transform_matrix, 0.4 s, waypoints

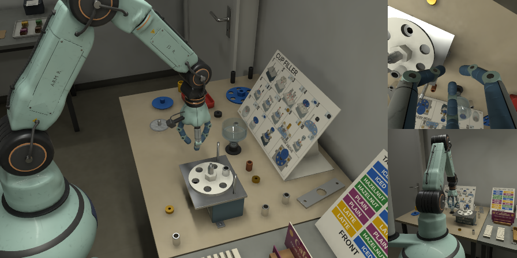R 444 -64 965, 0 0 -100, 46 89 0, 30, tips 0 -23 147, 20 11 147, -20 12 147. Base. Camera -85 -788 1727, 46 63 -62, 80 -60 -2
matrix: -0.886 0.463 -0.004 0.444 0.463 0.886 -0.001 -0.064 0.003 -0.003 -1.000 0.965; gripper: 0.030; thumb: 0.000 -0.023 0.147; index: 0.020 0.011 0.147; middle: -0.020 0.012 0.147
base: 0.000 0.000 0.000

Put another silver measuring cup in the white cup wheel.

matrix: -0.886 0.463 -0.005 0.445 0.463 0.886 -0.003 -0.062 0.003 -0.005 -1.000 0.965; gripper: 0.029
base: 0.036 0.050 -0.054
